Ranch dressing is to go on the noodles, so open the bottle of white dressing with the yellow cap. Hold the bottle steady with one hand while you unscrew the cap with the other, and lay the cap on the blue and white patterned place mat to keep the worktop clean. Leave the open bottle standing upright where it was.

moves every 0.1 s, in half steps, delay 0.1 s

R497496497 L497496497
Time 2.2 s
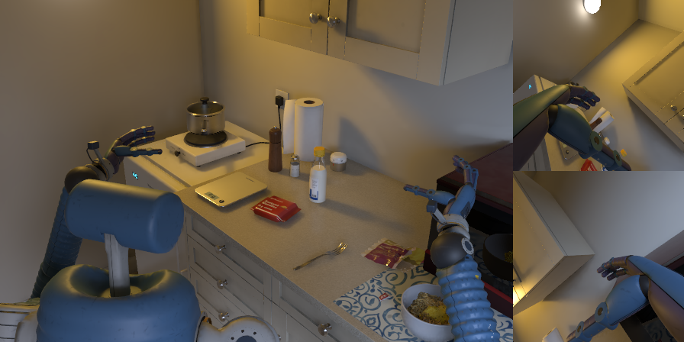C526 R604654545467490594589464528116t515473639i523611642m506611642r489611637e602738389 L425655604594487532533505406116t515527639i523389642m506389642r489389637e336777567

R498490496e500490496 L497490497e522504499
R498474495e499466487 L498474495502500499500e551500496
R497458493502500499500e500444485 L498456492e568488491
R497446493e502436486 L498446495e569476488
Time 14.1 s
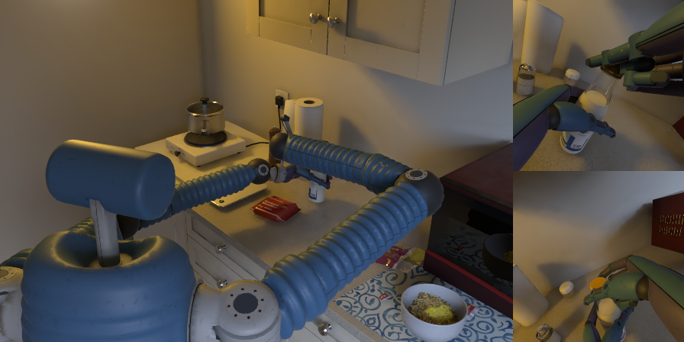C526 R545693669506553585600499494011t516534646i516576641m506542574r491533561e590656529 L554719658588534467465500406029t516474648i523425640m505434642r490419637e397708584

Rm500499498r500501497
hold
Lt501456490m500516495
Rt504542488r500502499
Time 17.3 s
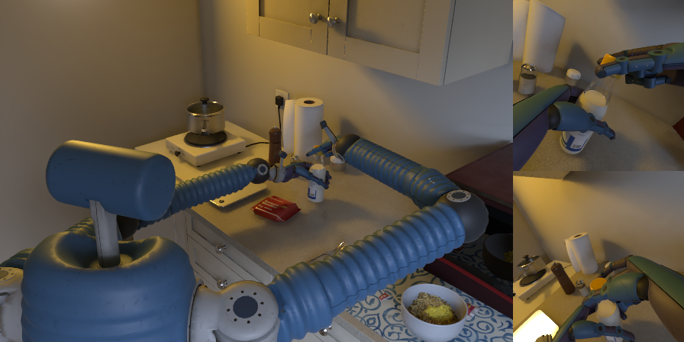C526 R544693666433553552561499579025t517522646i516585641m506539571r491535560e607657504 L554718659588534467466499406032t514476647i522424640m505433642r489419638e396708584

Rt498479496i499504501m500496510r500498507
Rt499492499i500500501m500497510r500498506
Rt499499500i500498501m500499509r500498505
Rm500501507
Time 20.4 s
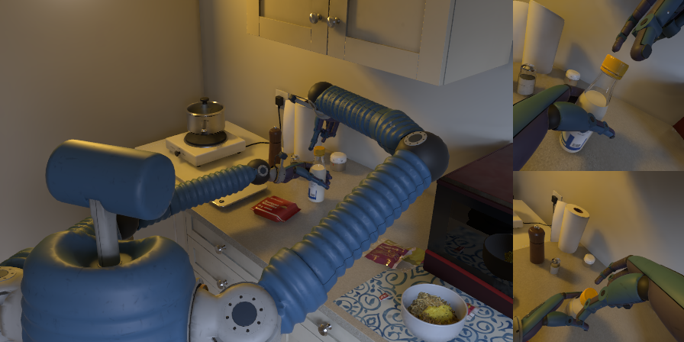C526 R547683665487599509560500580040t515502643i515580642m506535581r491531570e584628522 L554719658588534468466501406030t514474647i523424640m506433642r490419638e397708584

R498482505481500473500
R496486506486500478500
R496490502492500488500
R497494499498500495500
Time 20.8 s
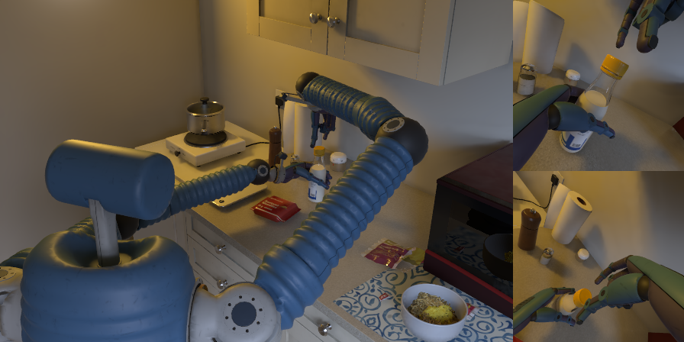C526 R548681665500600500560500580040t515502643i515580642m506535581r491531570e576624528 L554719658588534468466501406030t515474647i523424640m506433642r490419638e397708584

L500502496
hold
hold
hold
L498502496
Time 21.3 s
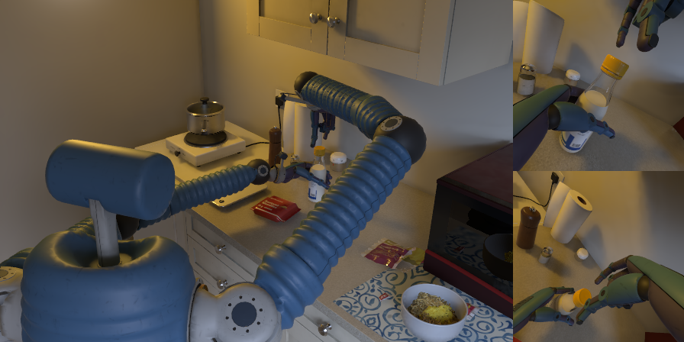C526 R548682665500600500560500580040t515502643i515580642m506535581r491531570e576623528 L554719658588534468466501406030t515474647i523424640m506433642r490419638e397708584

R497498497
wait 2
R497496499
hold
R498504501t500503500i500496500
R499520503t500504501i500495500
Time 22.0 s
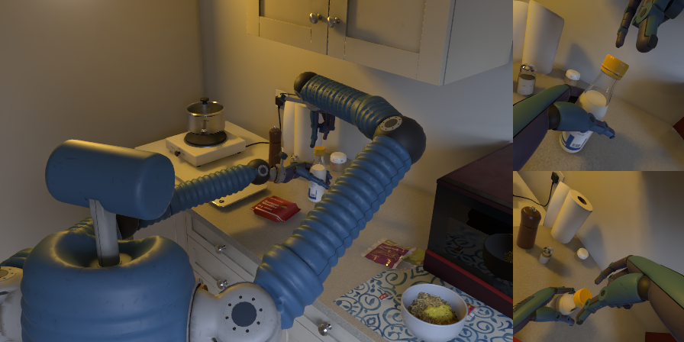C526 R548682665500600500560500580039t515503643i515579643m506535581r491531570e576624528 L554719658588534468466501406030t514474647i523424640m506433642r490419638e397708584

R499530503t500505501i500494500e506536517
R498530501t499505501i500494500e509540516
R498526501t499503500i500494500
R497514499t499503500i500494500
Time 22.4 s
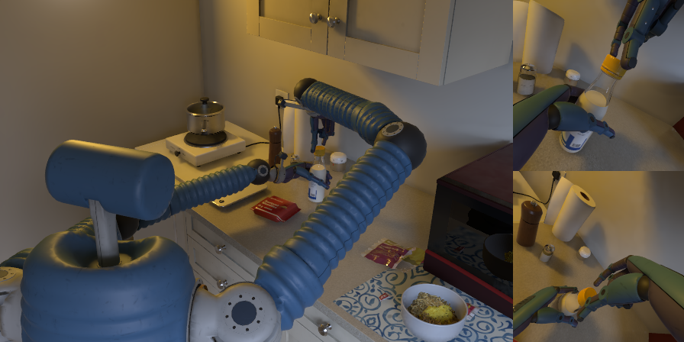C526 R548689666500600500560500580031t515507644i515572643m506535581r491531570e578629530 L554719659588534468466501406030t515474647i523424640m506433642r490419638e397708584

R497508497t500503500i500494500
R497502497t500504500i500494500
R497500499t499504500i500500499
Rt499505500
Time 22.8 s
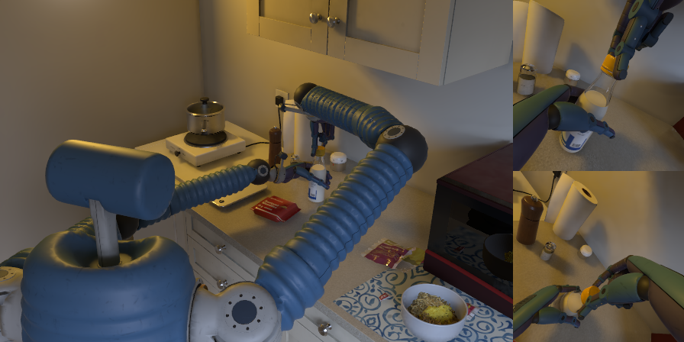C526 R548691666500600500560500580027t516510644i515567643m506536581r491531570e578630530 L554719658588534468466501406030t515474647i523424640m506433642r490419638e397708584

R499498498500486500500t499504501i500493499
R498498496500458500500t499512502i501483496m500499497r500501497
R498498496500434500500t500522501i503475492m500500496r500500496e536538483
R499498498501420502500t500524501i503475491m500500496r500500496
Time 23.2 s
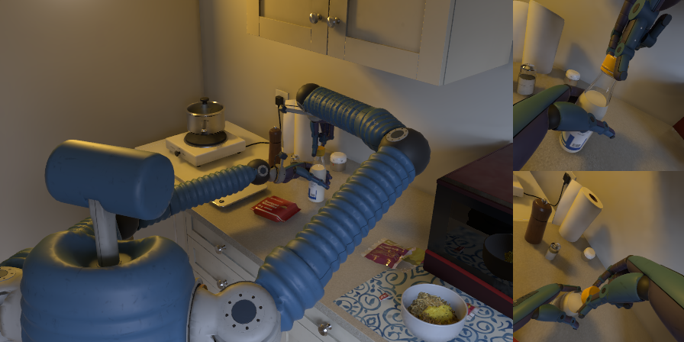C526 R548691666501600500543500591024t516512645i515565642m506536579r491532569e583634527 L554719658588534468466501406030t515474647i523425640m506433642r490419638e397708584

R499498498501416502500i503475490m500500496r500501496 L498502496
R499500498500416500500m500500496r500501496e523560503
R497498499500418500500m501500496r500501497 Lt504456490m499514496r499508498
R497498499499418503500m501500496r500501497
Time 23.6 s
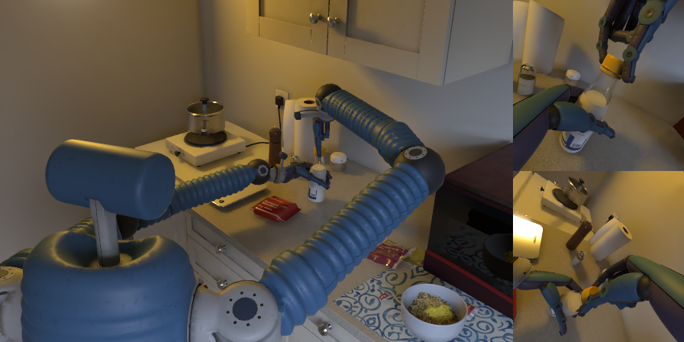C526 R548690666501600500483500598022t516514645i516565642m506536575r491532563e589644526 L554719659588534468466501406030t515474647i523424640m506433642r490419638e397708584

R498500501499416503500e488560536 L498502496
R497498499499412503500m500500496r500501497
R497498499498410501500
R497500499498406501500i501476491m500500496r500501498e436542577
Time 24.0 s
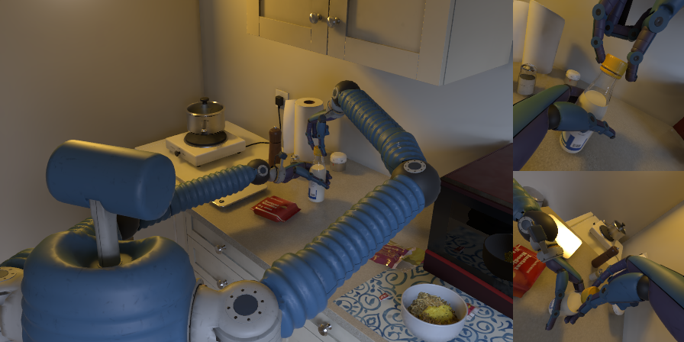C526 R548690666500600500428500569022t516513645i516564642m507536571r491534560e585655534 L554719659589533468466501406031t515475647i523424640m505433643r489419638e397708584

R496500500498404501500
R496500500498402501500m500501496r500502499 L499502494
R495500498497402499500e368506602
R493498499499416498500
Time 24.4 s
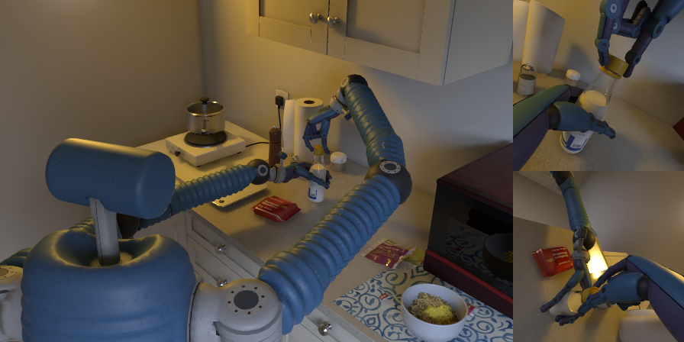C526 R549690666499600501400499505023t517513645i514564642m507537567r491536558e567658551 L554718659589533468466501406031t515475647i522424640m505433643r489419638e397708584

R493498499499438498500
R496500495497454499500t498522500e389494564
R496500495497468497500
R494498496498484496500e431494532
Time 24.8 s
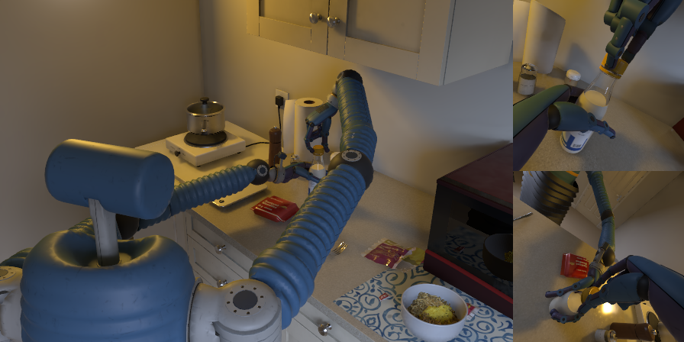C526 R549690666499600500408499461023t517514645i514565642m507538566r491536558e550656561 L554718659589533468466501406031t515475647i522424640m505432643r489419638e397709584

Rt497522500
hold
hold
R491498495499502498500t498511501i502487497
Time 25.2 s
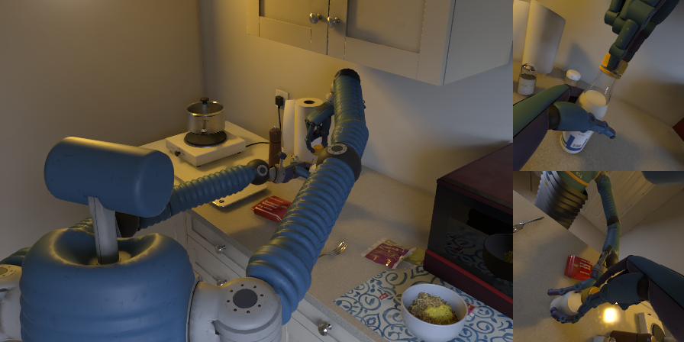C526 R549690666499600500409499459023t517513645i514565642m507538566r491536558e548655561 L554718659589533468466501406031t515475647i522424640m505432643r489419638e397708584

R492496497499504498500t501500500i500499500
R494496496502510499500i500501500
R493498494502520499500t499500500
R497498493500540500500t499501500i500501499
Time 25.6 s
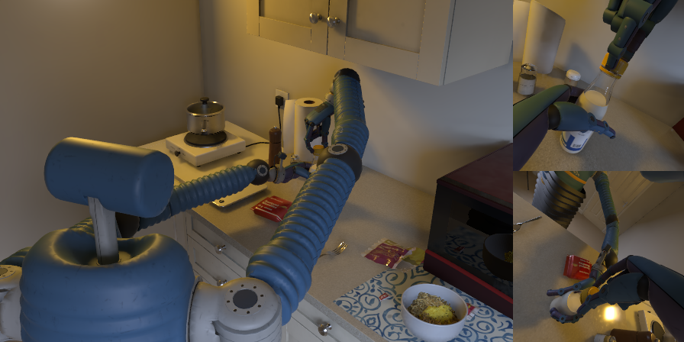C526 R548690667500600500406500465027t518510645i514566643m507538566r491536558e554654558 L554718659589533468466501406031t515475647i523424640m505433643r489419638e397708584

R496496495500562500500t499501500 Lt502455490m500514496r500508498
R497496497500584500500t500498500i500505500m500500501r500500501e596498432
R497496497501598502500t499496499i500508500m500498506r500498505
R496494495503602501500t499496499m500499507r500498506e590482422 L498502496
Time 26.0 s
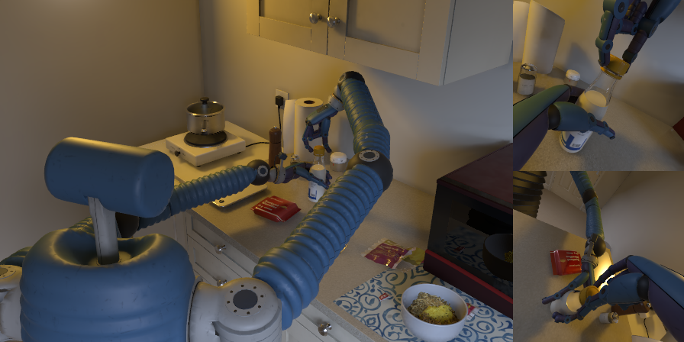C526 R548690666501600499401501515032t516507644i514570642m507537567r491536559e574653544 L554719658589533468466501406031t514475647i523424640m506432643r490419638e397708584

R497496497503602501500t498497499m500499507r500498507
R495494498503596503500i501501500m500500505r500498506e551464437
R495494498503590503500t499500500r500498505 L497502497
R497494497503586501500t500501500m500500503r500499503
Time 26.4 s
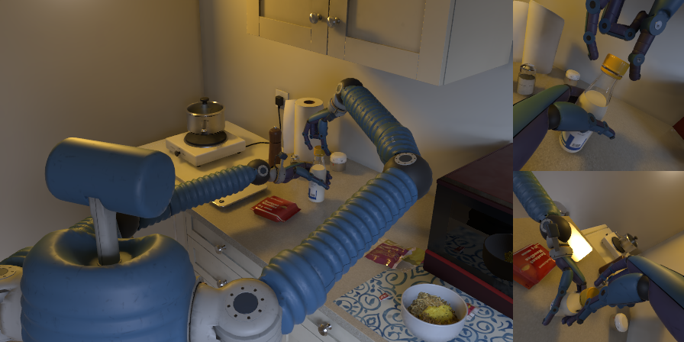C526 R548690666500600499443501582038t515503643i515575642m507536576r491532568e586644529 L554719658588534468465501406031t514475647i523424640m506432643r490419638e397708584

R498496496502582499500r500499502e495438476
R497494499502580499500t500502500m500500502
R497492499501580497500t500502500m500499502
R497496499501580497500t500503500
